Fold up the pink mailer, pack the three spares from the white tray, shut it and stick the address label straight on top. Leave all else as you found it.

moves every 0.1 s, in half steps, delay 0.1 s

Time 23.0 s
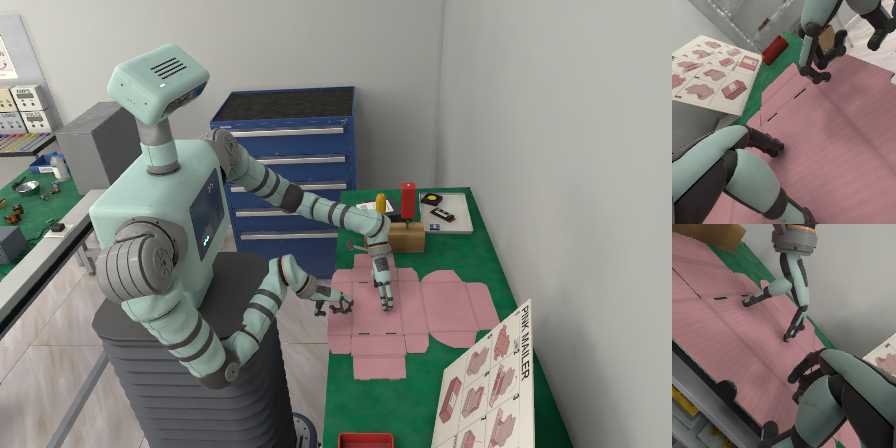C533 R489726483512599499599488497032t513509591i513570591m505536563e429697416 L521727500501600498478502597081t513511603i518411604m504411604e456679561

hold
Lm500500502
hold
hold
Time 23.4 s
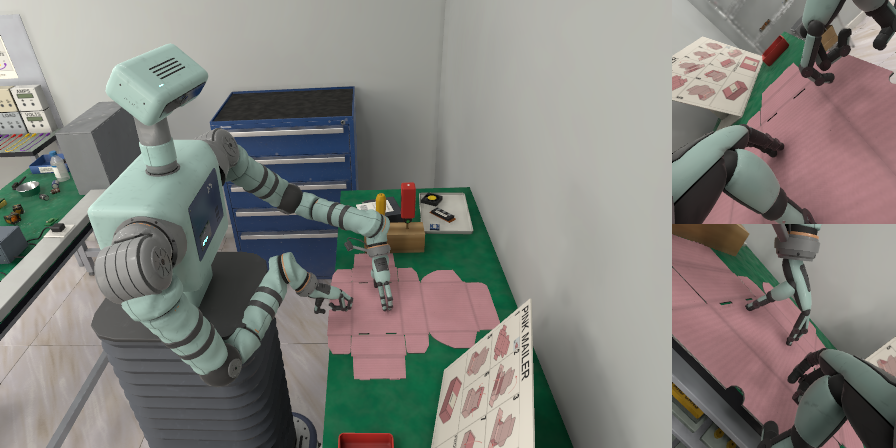C533 R489726484512599499599488497032t513509591i513570591m505536563e430696417 L521728500502600498477503597081t512511603i518411604m504410604e456680561

L498518500t501499501m499500503
hold
R504500497 Lt502498501
hold
hold
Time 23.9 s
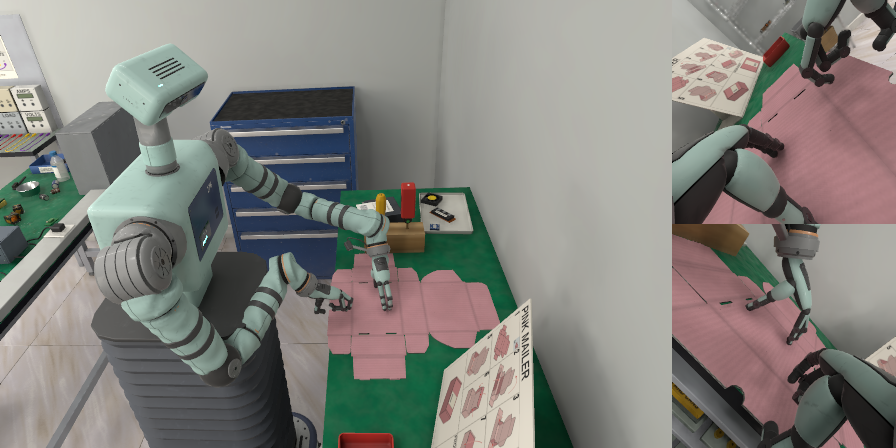C533 R489726484512599499599488497032t513509591i513570591m505536563e430696417 L521727500502600497477504597081t512511603i518411604m503410605e456680561

hold
R504506497
R504512497
R504516499
R504516499
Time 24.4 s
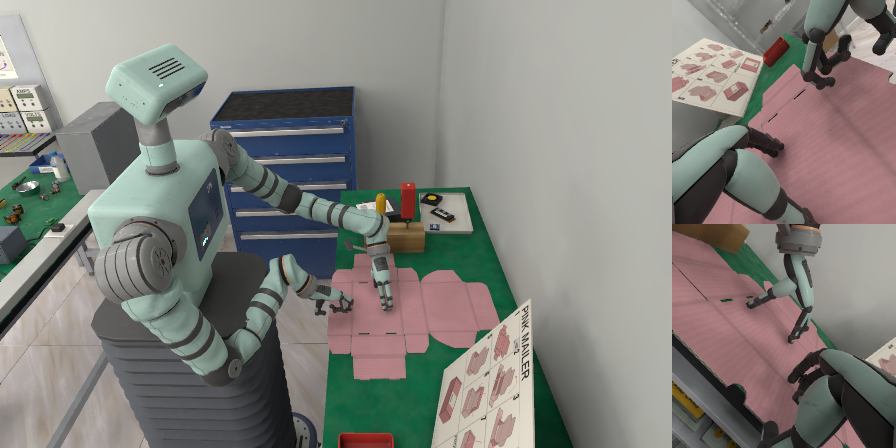C533 R489728484512599499599488497032t513509591i513570591m505536563e431696417 L521727500502600497478504597081t512511603i518411604m503410605e456680561

R508510497
R510504498
R510500498 Lt502499500
R510498498
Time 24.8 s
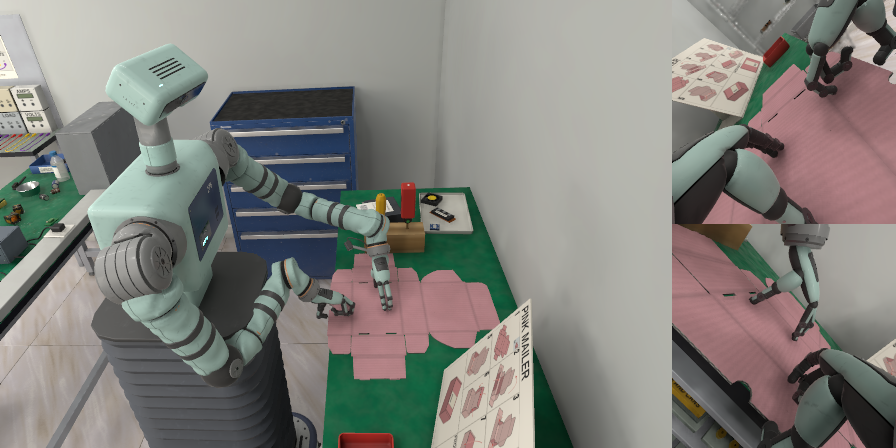C533 R490731484512599499599488497032t513509591i513570591m505536563e431696416 L521727500502600497478504597081t512511603i518411604m503410605e456680561

R512498498
R516498497 Lt503499501
R514496498
R511494496t500503500 Lt503499500m500501501
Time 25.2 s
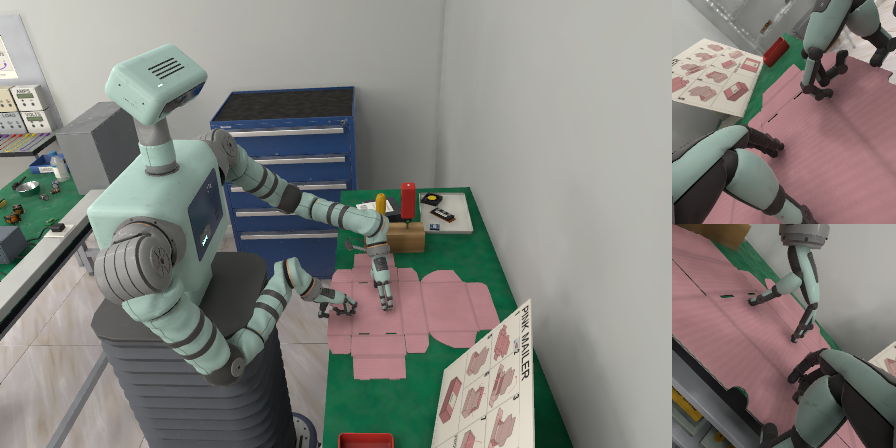C533 R492730484512599500599488497034t513506591i513570591m505536563e433695417 L521727501502600497478504597081t512510603i518411604m503410605e456680561

R510490496
R510488498t499505499
R510488498 Lt503499500
R512486498t498507497e510496498 Lt503500500
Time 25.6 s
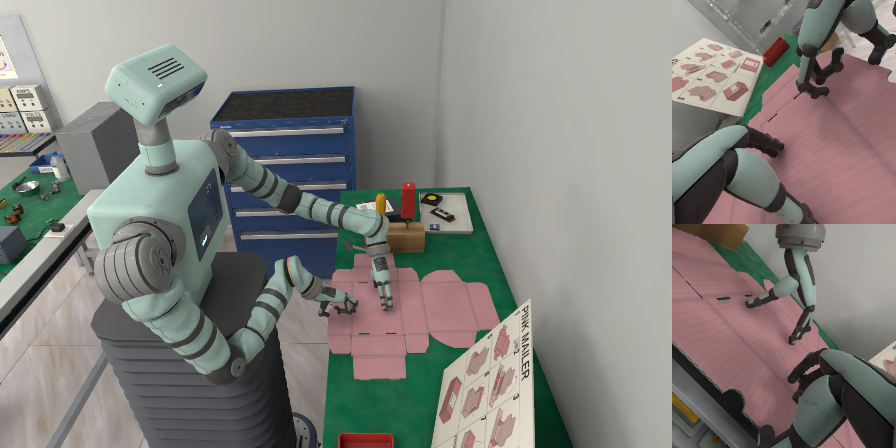C533 R492729484512599499599488497035t514505593i513570591m505536563e432696417 L521728500502600497478503597081t513510603i518411604m503410605e456680561

R514482498e516494497 Lt503502499
R516480497t499508496e518494497 Lt503504498m501502502
R514482498t500503498e518494497 Lt502504498
R512482498t501498500e518494497 Lt501504498
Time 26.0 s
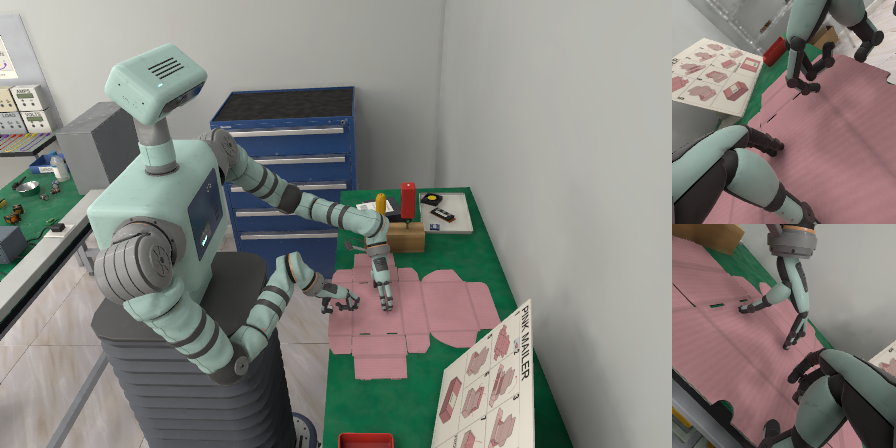C533 R494725484512599500599488497029t512512590i513570591m505536563e435695417 L521728500502600497477504597081t514511602i518411604m503409605e456680561

R512478498t501496501 Lt499503499m500504502
R514476498
R520476499e522490500 Lm500505503
R520478499e532486495 Lt498500500
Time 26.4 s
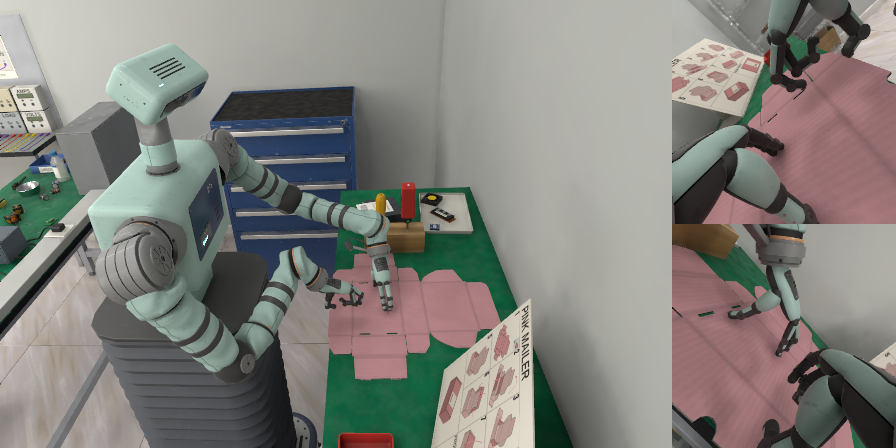C533 R496721484512599499599488497031t513510591i513570591m505536563e438694417 L521728500502600496477504597081t515515600i518411604m504408604e455680561

R498486498e511496494
R471498499 Lm500506503
R463514498 Lt498500500
R465528498
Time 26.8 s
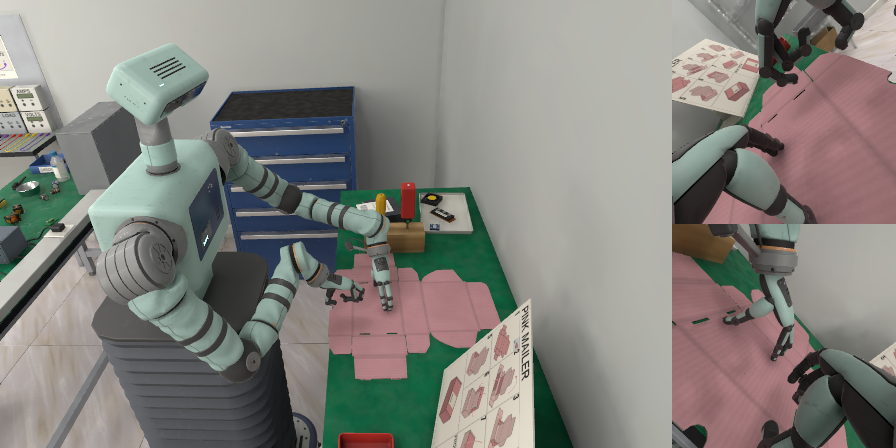C533 R495719484512599500599488497031t513509591i513570591m505536563e440693416 L521728500502600496477505597081t513515600i518411604m504409605e455680561

R479538497 Lm500507503
R494542499
R508530499 Lm500507502
R520512497e519492495 Lm500507502
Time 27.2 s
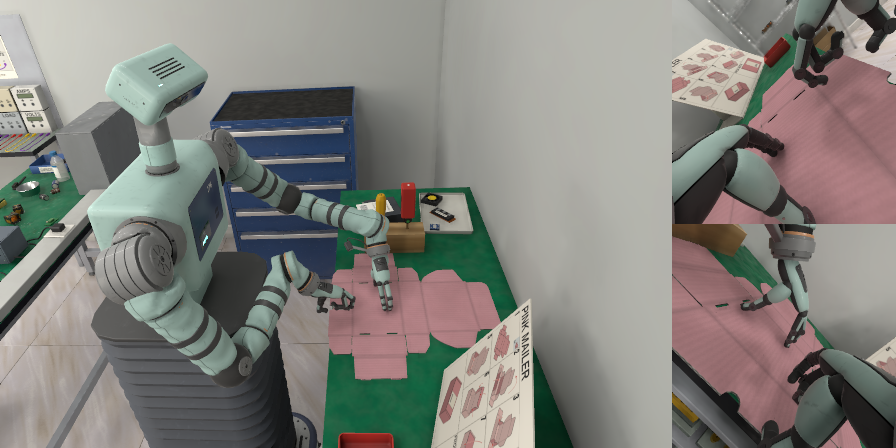C533 R490726484512599499599488497031t513509591i513570591m505536563e437694415 L521728500502600496477505597081t512515600i518411604m503409605e455680561

R526492498 Lm500508502
R528478497
R530470499
R534464498
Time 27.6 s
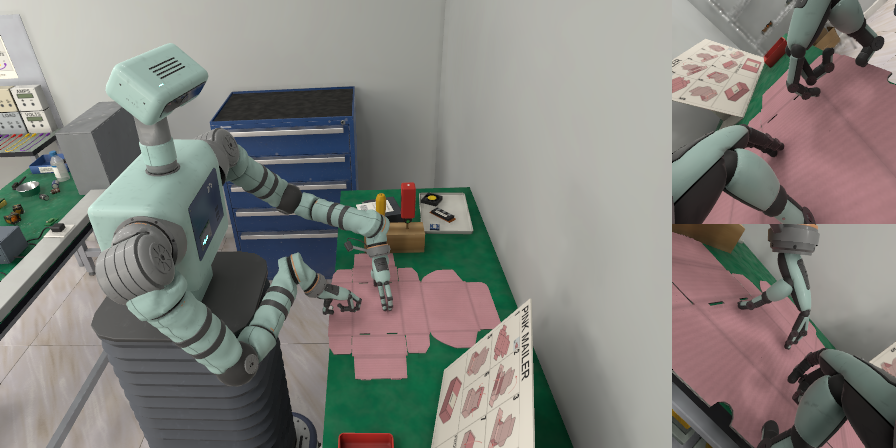C533 R496725484512599499599488497031t513509591i513570591m505536563e441692415 L521728500502600496477505597081t512516600i518411604m503409605e455680561

R542466499 Lm500508503
R551472499
R559482498e541478503 Lm500509503
R562496495e545474500
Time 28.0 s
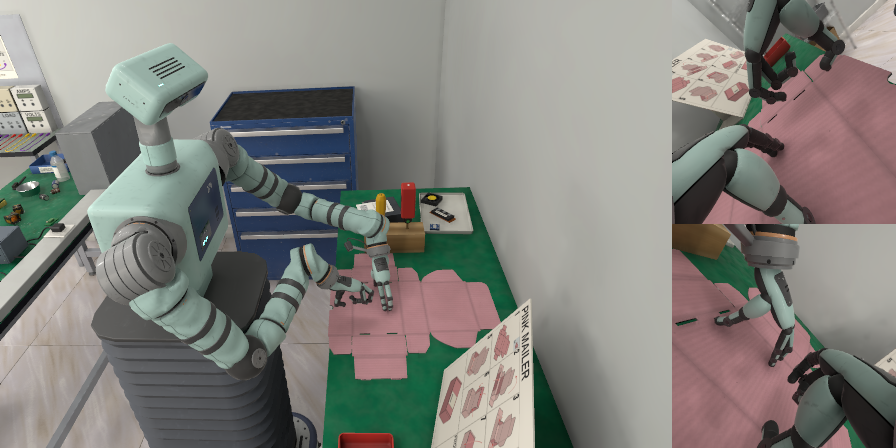C533 R506719484512599499599488497031t513509591i513570591m505536563e448688417 L521728500502600496477505597081t512516600i518411604m503409605e455680561

R558510496e539476501
R544510496
R504478487501500494500
R465444474500500490500 Lm500509503
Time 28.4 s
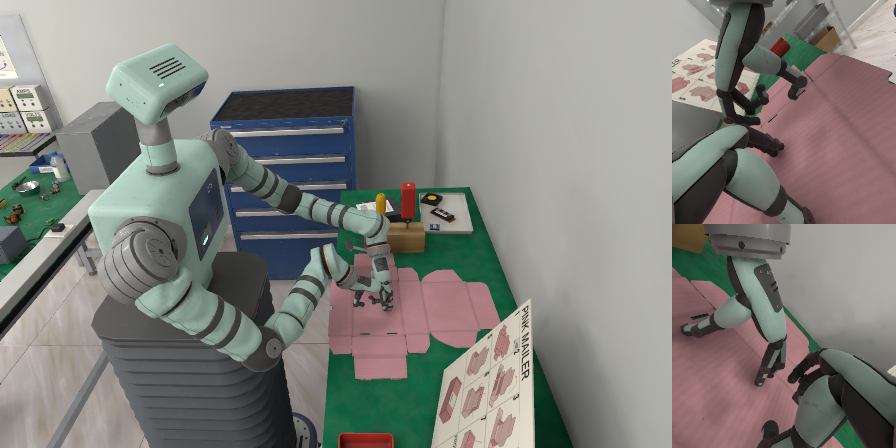C533 R516720483512599499599488497031t513509591i513570591m505536563e453686416 L521728500502600496478505597081t512516600i518411604m504409605e455680561

R447446452500500488500 Lm499510503
R446468434500500486500e456528435 Lt500499500
R448490422499500484500e457522416
R450506413499500484500e446518410
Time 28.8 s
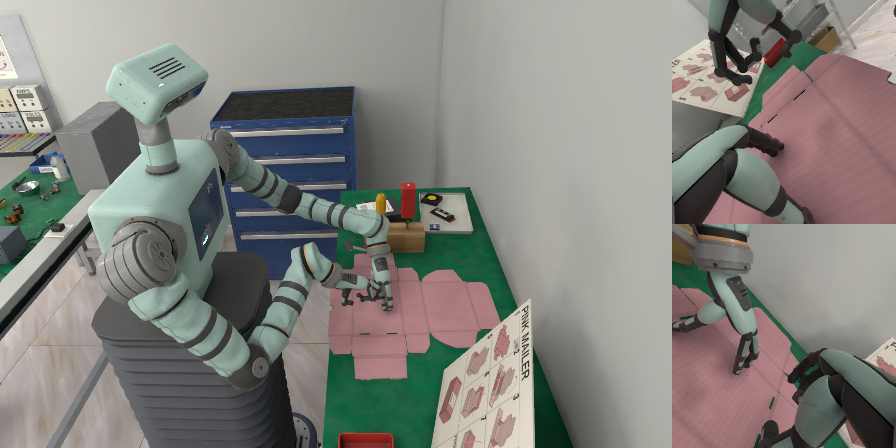C533 R507711474521598500598479497031t513509591i513570591m505536563e446690407 L521728500502600496478505597081t512516600i518411604m503409605e455680561

R452514411499500484500 Lt501498502
R455512418500500486500 Lt501497503m500510503
R473508448499502492500 Lt501496502
R491504481 Lt501494502
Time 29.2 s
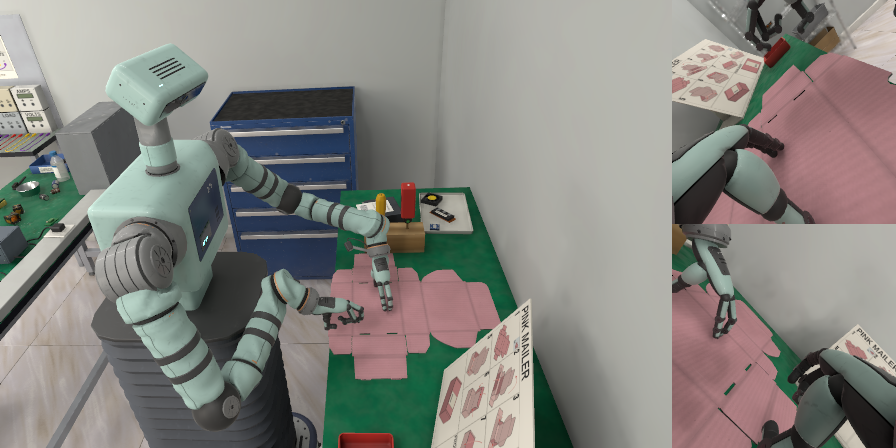C533 R495713454534594500594466497031t513509591i513570591m505536563e433692385 L521728500502600496478504597081t512515601i518411604m503410605e455680561

Lt501494502
R502498502500500500500 Lt501494502
hold
R499502506 Lt501494502
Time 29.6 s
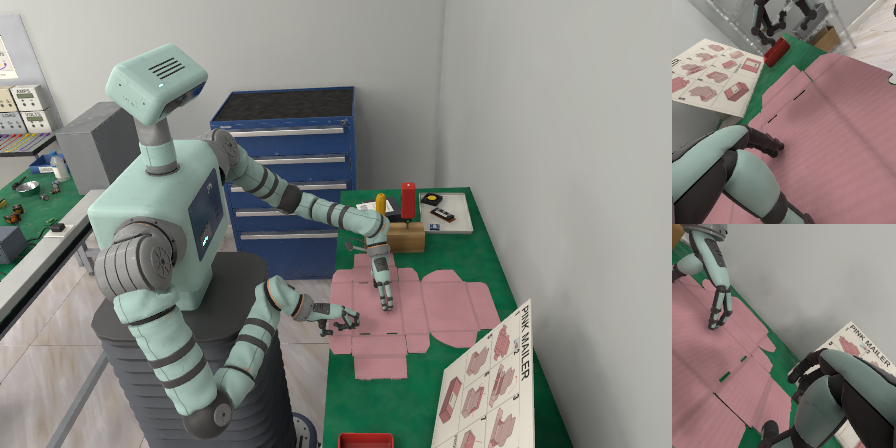C533 R495713454534594499594466497031t513509591i513570591m505536563e432692385 L521728500502600496477504597081t512513602i518411604m503410605e455680561

R494516538499500508500 Lm500511502
R488530573499500516500e507516574 Lt501494502
R485536590499500520500e509514588 Lt501494502
R485536592501498520500e505510588
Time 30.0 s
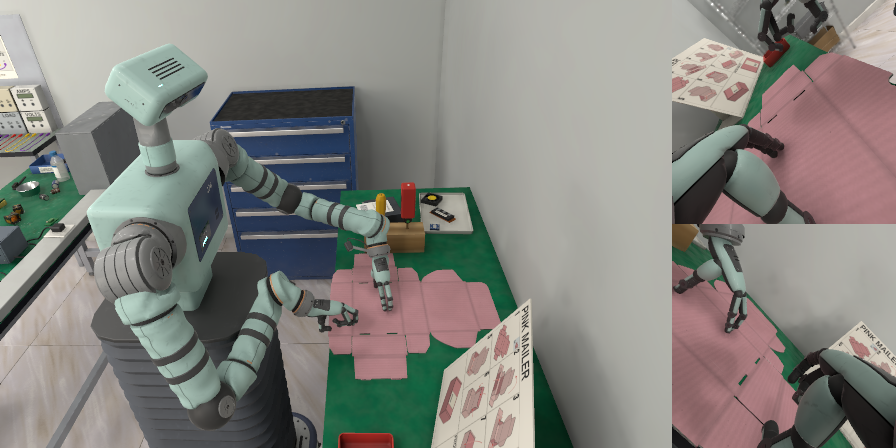C533 R493717462529596499596471497031t513509591i513570591m505536563e433694394 L521727500502600497477504597081t513512603i518411604m503410605e455680561

R485536588501498520500e504504583 Lt501494502
R487536577501498518500e505498574 Lt501494502
R492538550e506496544
R499538520501500504500e506496513
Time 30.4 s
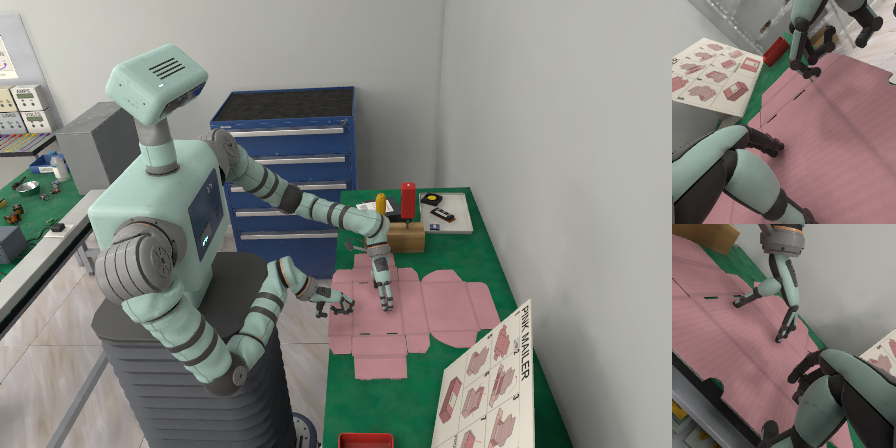C533 R490727482514599499599486497031t513509591i513570591m505536563e435695414 L521727500502600497478503597081t513511603i518411604m503410605e456680561

R505532503
R510524498
R512514498
R514508498i500501503 Lm501511503
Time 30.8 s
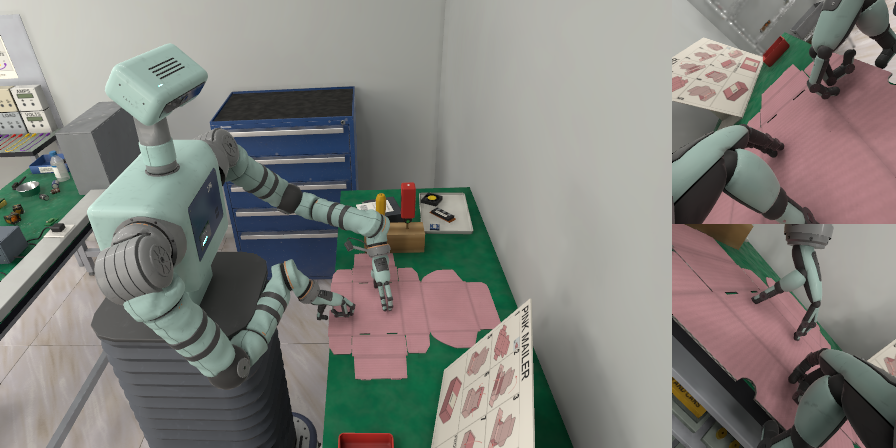C533 R490732484513599499599487497031t513509591i513569589m505536563e436695414 L521727500502600497478503597081t513511603i518411604m503410605e456680561

R512500500i499503504
R510494498i499505504
R508492499t499501500i499506504
R510488498 Lm501512503
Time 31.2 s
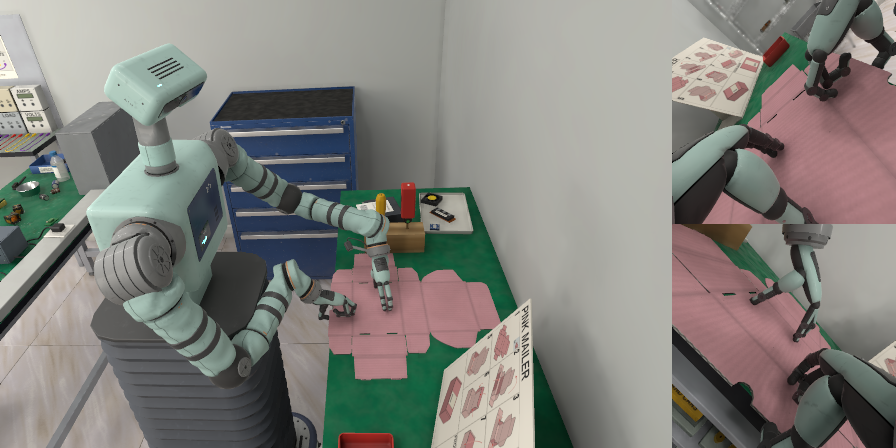C533 R491731484513599500599487497032t513508591i513568591m505536563e436694414 L521727500502600497477503597081t512510603i518411604m503409605e456680561

R516484497500500502500
R522480496i500499499
R528474497t500504499 Lm501513502
R532468498i500498498 Lm502513502
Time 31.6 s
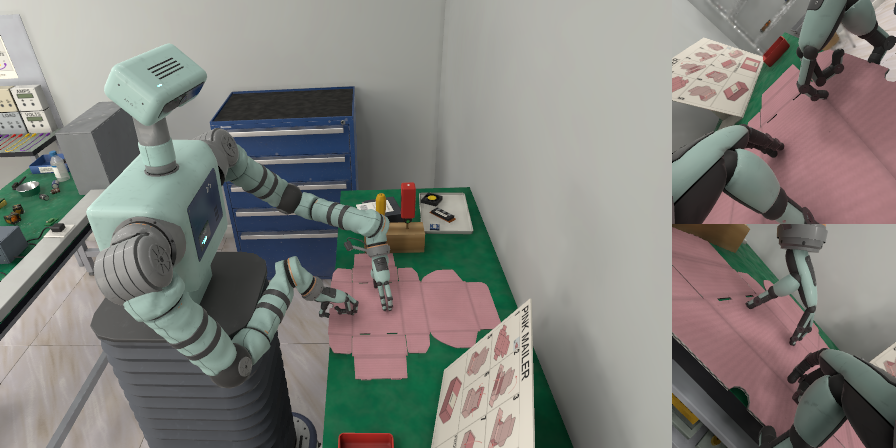C533 R493728484512599500599488498036t513505592i512571593m505536563e437694415 L521727500502600497477503597081t512510603i518411604m502409606e456680561

R538464499t500507498e525488506 Lt503496501
R548466498t500508497 Lm504513502
R559470498t501510496 Lt503497501
R557476498t501501499 Lm503511502
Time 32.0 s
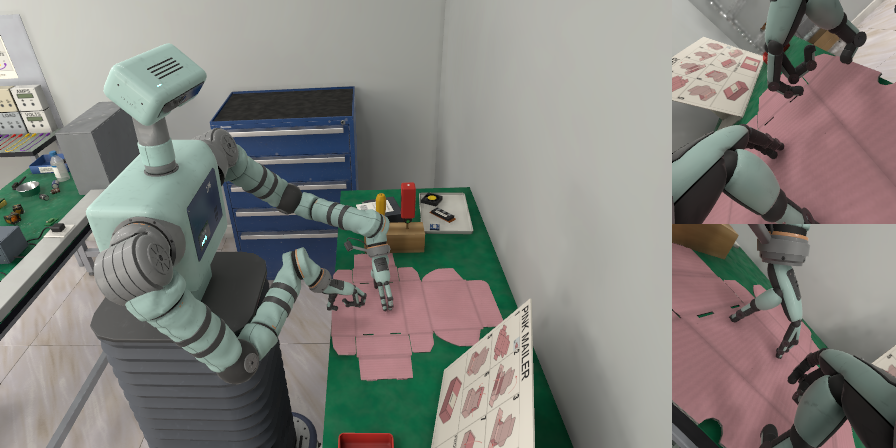C533 R499722483513599500599487498031t512509591i513570591m505536563e442692416 L521727500502600497477503597081t512509604i518411604m503411605e456680561

R555486499t501497501 Lt501497501
R555496499 Lm501510502
R553508499e538478499 Lt501498501
R542510497e532482497 Lt501498501m501509502
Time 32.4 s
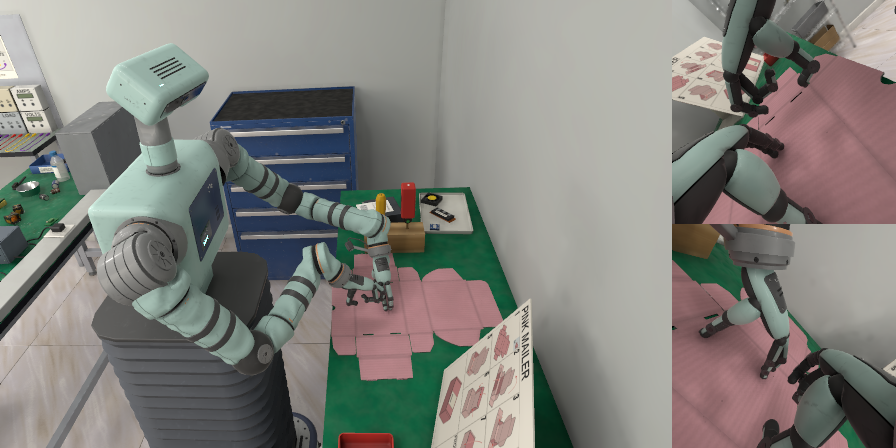C533 R513719483512599499599488497031t513509591i513570591m505536563e451686418 L521727500502600497477503597081t514510604i518411604m504412605e456680561

R504476487501500496500e502502486 Lt501498501
R463442474501500492500e471520475
R445446453500500488500e456530455 Lt500498501m501508503
R444466437499500484500e453530437
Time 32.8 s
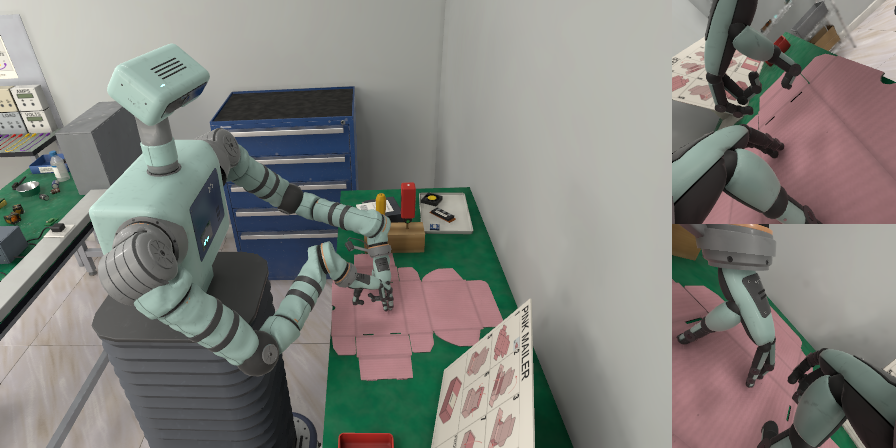C533 R513715480515599500599485498031t513509591i513570591m505536563e450688415 L522727500502600497477503597081t514510604i518411604m504412605e456680561

R448490422499500484500e452524419 Lt500499500m501508503
R450506413499500484500e451516405
R452512411499500484500e450506401 Lm501508502
R455512416499502484500e453496407 Lt500499500
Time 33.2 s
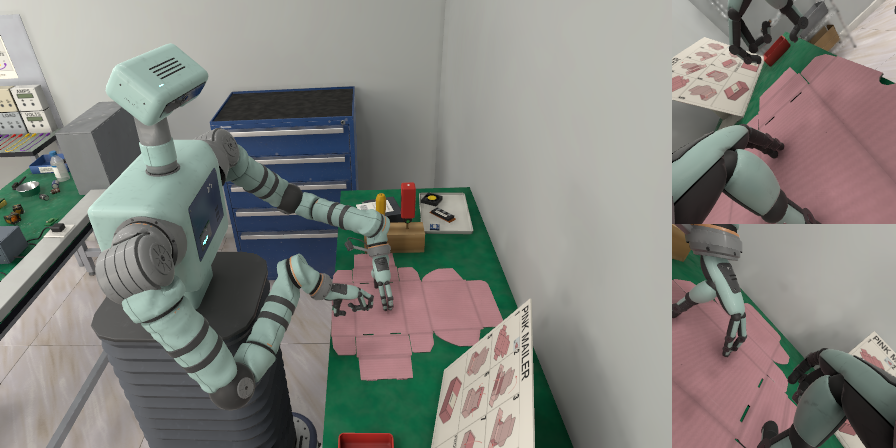C533 R502711465527596500596473498031t513509591i513570591m505536563e439693398 L521727500502600497477503597081t513509603i518411604m504411606e456680561

R473508448e470494442 Lt500499500m501507502
Lt500499500
R500500500498500500500 Lm502506502
Lt500499500
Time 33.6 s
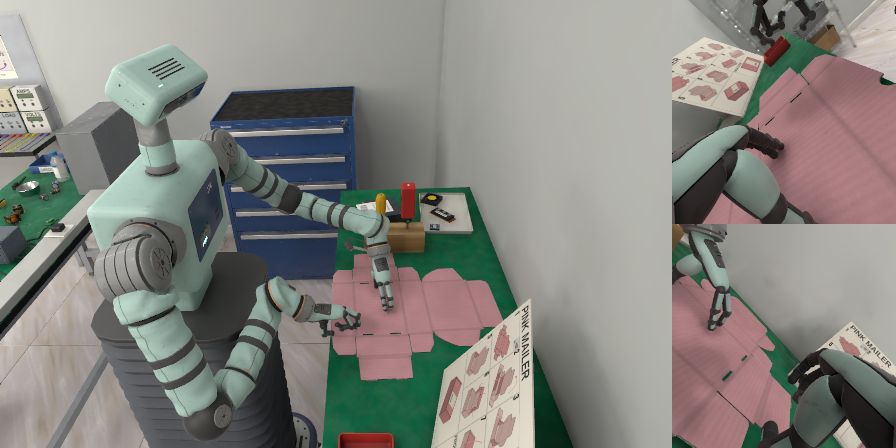C533 R496713453534594500594466497031t513509591i513570591m505536563e433692385 L521727500502600497477504597081t513510603i518411604m503412605e456680561

Lm502506502
Lt500499500m502506502
Lt500498500m502505502
Lt500497501
Lt501496501
Lt501495501
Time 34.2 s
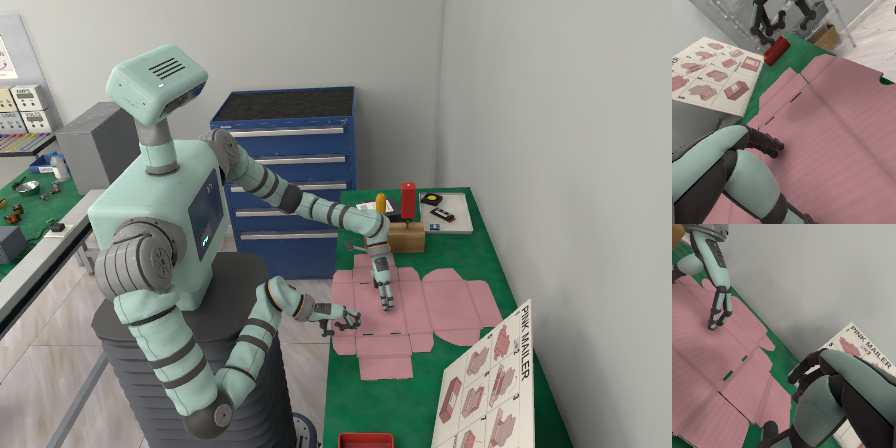C533 R496713453534594499594466498031t513509591i513570591m505536563e433692385 L521727500502600497477503597081t513509603i518411604m504411605e456680561

Lt501494501m502505502
hold
hold
Lt500496501
hold
hold
Lm501505502
hold
hold
hold
hold
hold
hold
hold
hold
hold
hold
Lm502504502
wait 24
Lm501503502
hold
hold
hold
hold
hold
hold
hold
hold
hold
hold
hold
hold
hold
hold
Lm502504502
hold
hold
Lt501496500
hold
R497506519500500502500
R491518554501498504500
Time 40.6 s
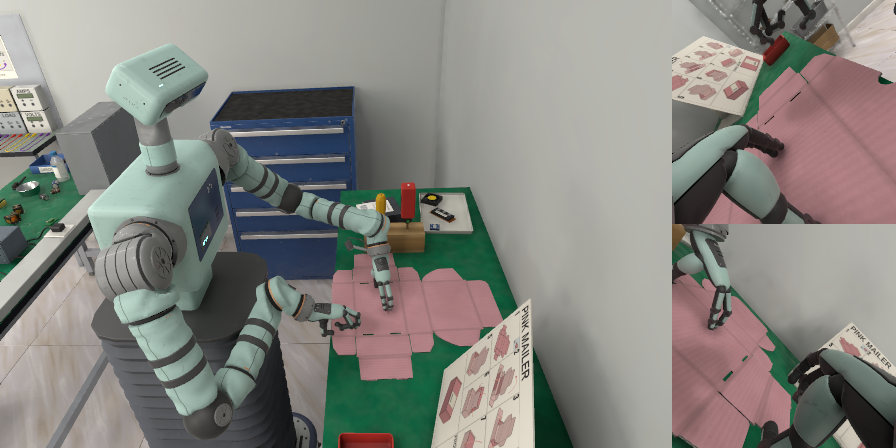C533 R496713454534594499594466498031t513509591i513570591m505536563e433692385 L521727500502600498477503597081t513508603i518411604m504410605e456680561

R489526579499498506500e506514570
R487528588499498508500e509510578
R487528588501496508500e507506576
R486528586501496508500e505504574
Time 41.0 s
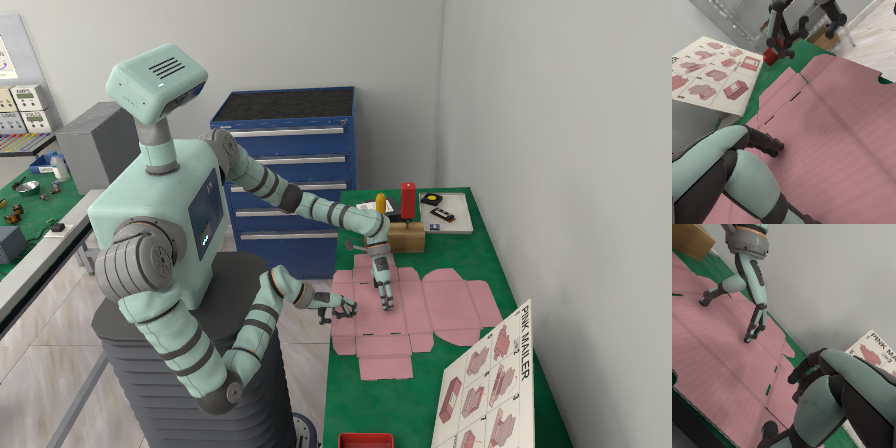C533 R493720474529596499596471499031t513509591i513570591m505536563e434695403 L521727500502600498477503597081t513508602i518411604m504410605e456680561

R488530571501498506500e505500562
R492532546501498504500 Lt500497501
R498532523 Lm501505502
R503528508
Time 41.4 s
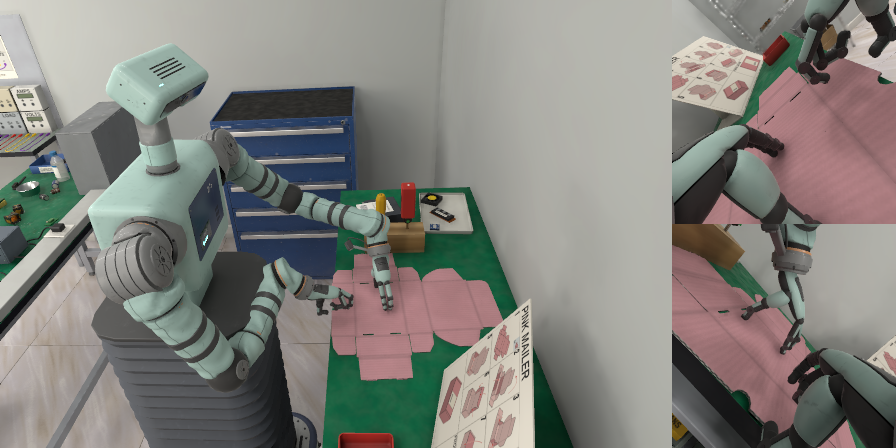C533 R491727485526596499596474501031t513509591i513570591m505536563e435695413 L521727500502600498477503597081t513508603i518411604m504410605e456680561

R506518501
R510508498
R512500498
R510498498
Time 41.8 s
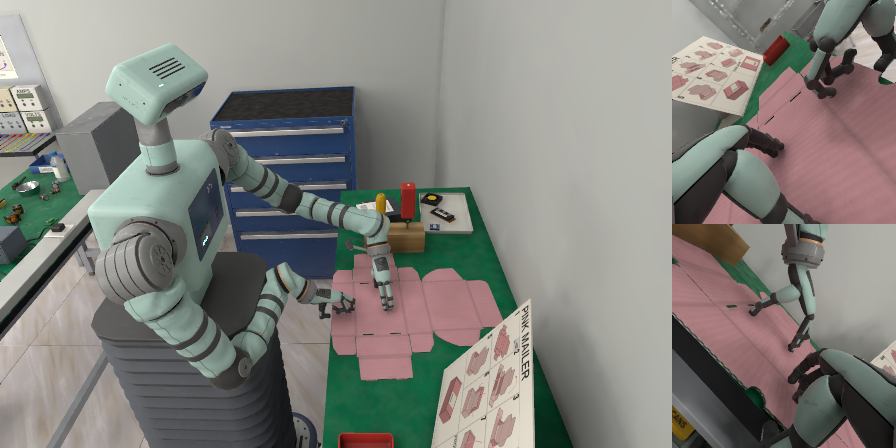C533 R492730485526596500596474501031t513509591i513570591m505536563e436695414 L521727500502600498477503597081t513509603i518411604m503410605e456680561

R508498499
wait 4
Rt499501499
hold
hold
hold
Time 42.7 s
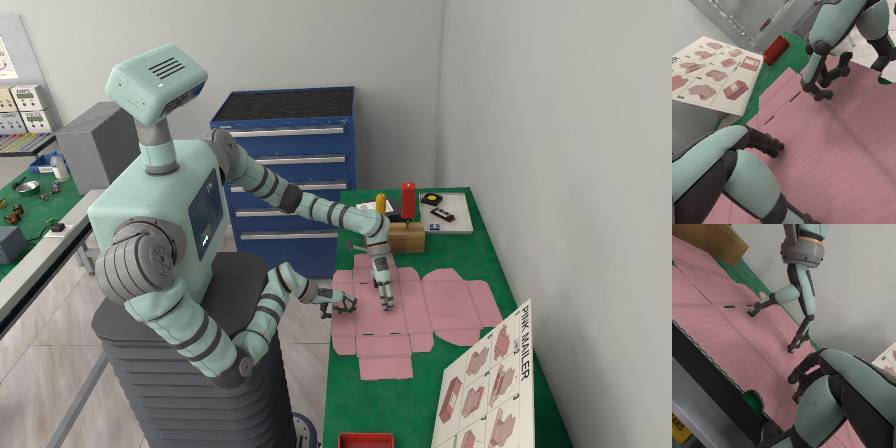C533 R493730486526596500596474501032t513509591i513570591m505536563e437694414 L521727500502600498477503597081t513508603i518411604m503410605e456680561

Rt499502500 Lm502505502
hold
hold
hold
hold
hold
Lt501497501
hold
Rt499502499
hold
Lm502505502
hold
hold
Rt500502499
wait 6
R506496499
R508492499
R508490499 Lm502506502
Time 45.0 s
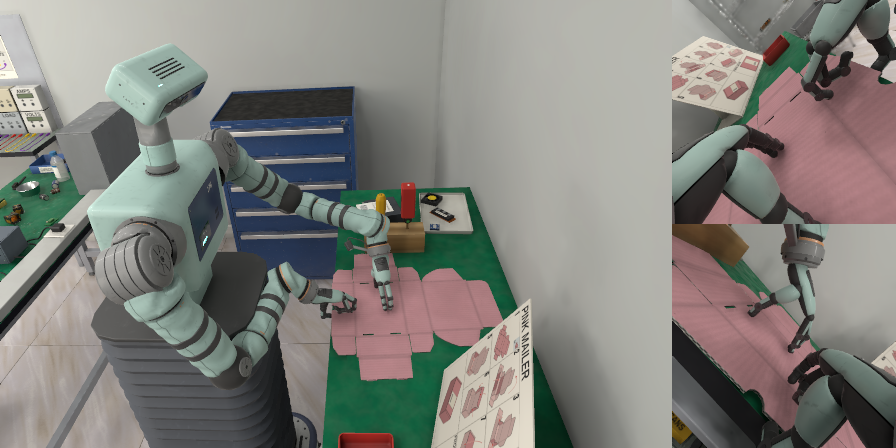C533 R493730486526597500597474501032t513509591i513570591m505536563e437694414 L521727500502600498477503597081t513508603i518411604m503410605e456680561

R510490498t499502499
R510488498
R510484498
R510484498 Lt502497500
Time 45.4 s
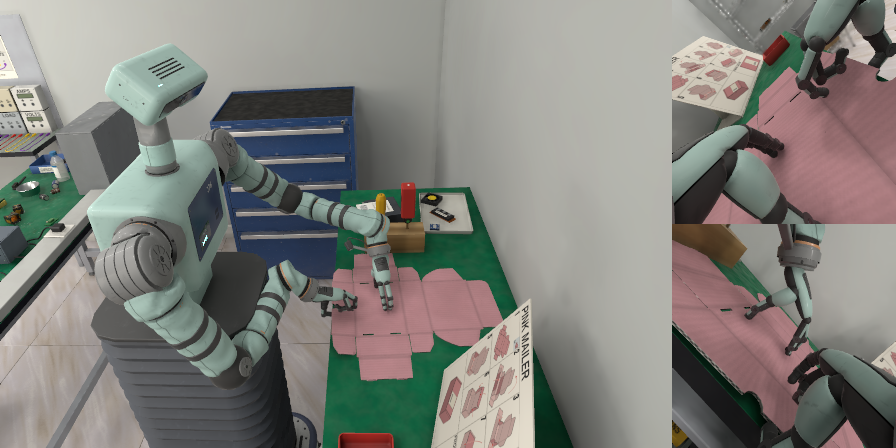C533 R494728486526596500596474501032t513508591i513570591m505536563e437694414 L521727500502600498477503597081t513508603i518411604m503410605e456680561

R510484498
R512480498e510496500
R512478498e512496500
R514476498t499503499
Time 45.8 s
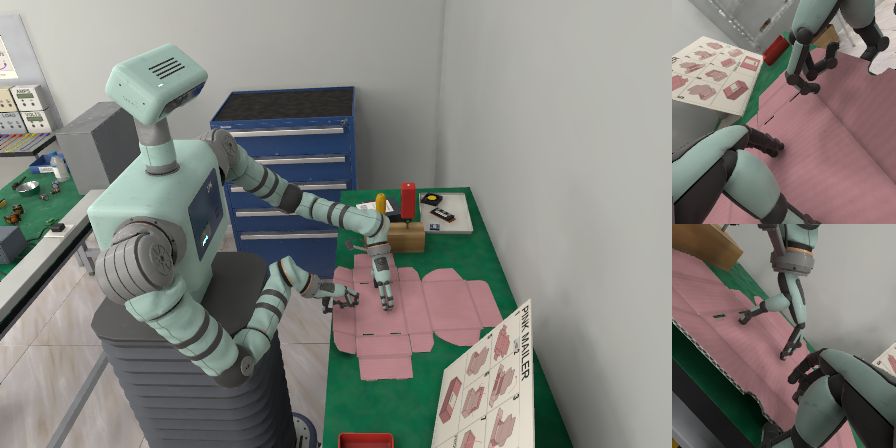C533 R495725486526596500596474501032t513509591i513570591m505536563e438694414 L521727500502600498477503597081t513508603i518411604m503410605e456680561

R518476499
R520476499 Lt501497501
R520476499
R522476498
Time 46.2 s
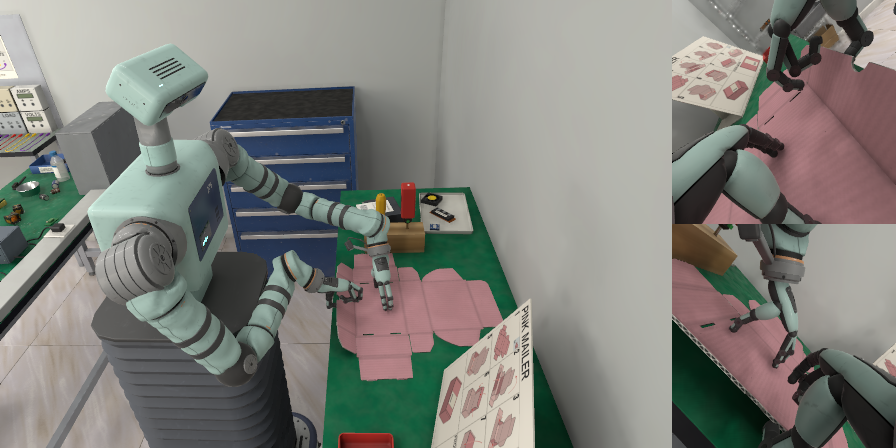C533 R498720486526596500596474501031t512510591i513570591m505536563e439693415 L521727500502600498477503597081t513509603i518411604m504410605e456680561

R522478498t500501499
hold
R506494499
hold
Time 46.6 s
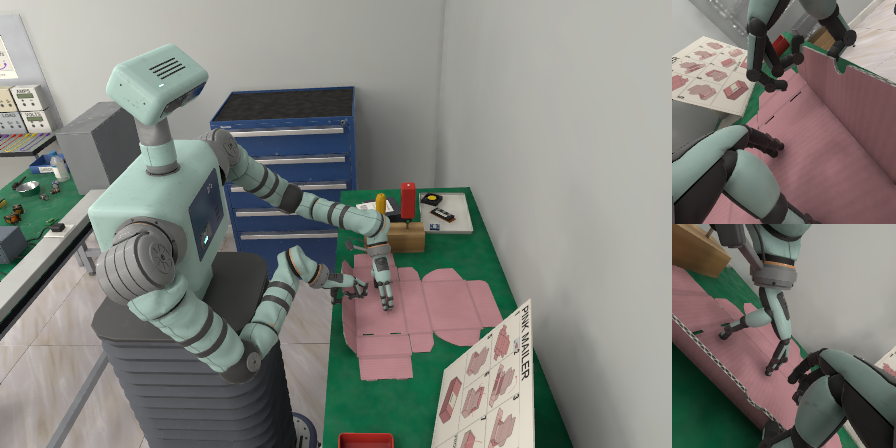C533 R501717486526596500596474501030t513510591i513570591m505536563e441692415 L521727500502600498477503597081t513509603i518411604m504410605e456680561

Rt499500499
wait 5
Rt500499500
hold
hold
hold
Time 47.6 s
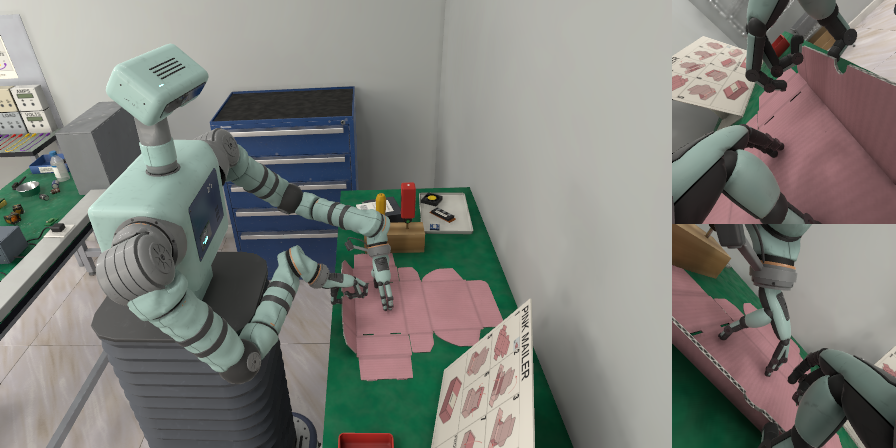C533 R501717486526596500596474501032t513508591i513570591m505536563e441692416 L521727500502600498477503597081t513509603i518411604m504410605e456680561

hold
Rt500501499 Lt500497500m501506502
hold
Rt500502499
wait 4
